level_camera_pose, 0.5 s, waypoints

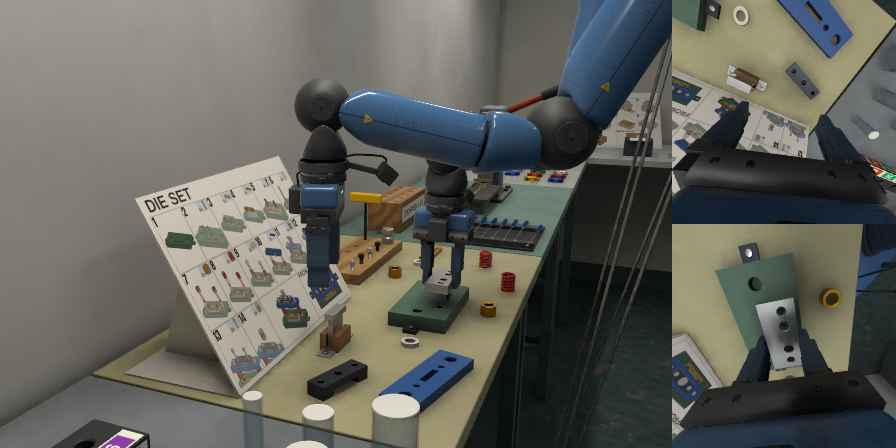R 185 380 1112, 0 100 0, 92 0 -40, 41. L -18 288 895, 0 100 0, -12 0 -99, 94. Base. Camera 450, 0 25 97, 100 0 0
R546595528500600500592500460041 L496572474500600500488500401094 B500500500

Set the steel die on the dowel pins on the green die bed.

R546602528500600500591500460031 B500501500
